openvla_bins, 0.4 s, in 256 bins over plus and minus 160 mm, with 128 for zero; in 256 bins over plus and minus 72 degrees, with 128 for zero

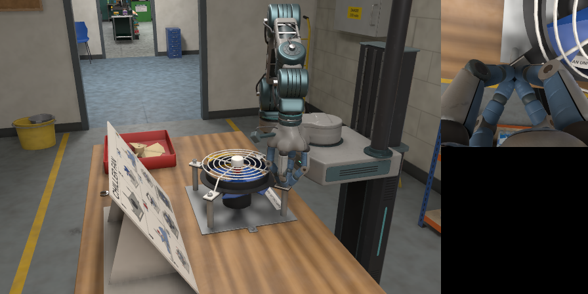R 177 86 1042, 1 93 38, 40 -35 85, 6, tips 0 -13 158, 13 0 158, 0 13 158, -13 0 158. Base. Camera 597, -1 -92 -38

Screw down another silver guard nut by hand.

128 128 128 129 212 162 8 128 128 128 128 128 128 128 128 128 128 128 128 128 128 128
